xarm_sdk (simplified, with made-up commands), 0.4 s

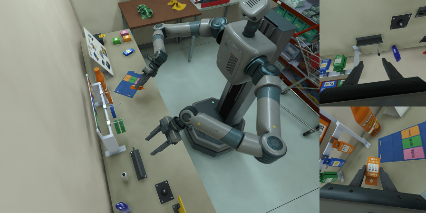R 683 -159 113, 67 9 -74, -61 -50 -62, 49. L 755 341 227, 71 0 -71, -1 100 0, 72. Base. Camera 839 711 1093, -19 -55 -81, -94 34 0
right.set_servo_cartesian([683.2, -158.9, 113.5, -140.2, -16.1, -63.5])
right.set_gripper_position(328)
left.set_servo_cartesian([755.0, 340.6, 227.1, 179.9, 45.0, -179.7])
left.set_gripper_position(480)
base.move(0.0, 0.0, 0.0)

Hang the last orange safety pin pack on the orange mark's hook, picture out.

right.set_servo_cartesian([706.9, -146.5, 127.2, -134.7, 4.4, -89.0])
right.set_gripper_position(304)
left.set_servo_cartesian([754.9, 340.5, 226.8, 179.9, 45.0, -179.7])
base.move(0.0, 0.1, 0.0)
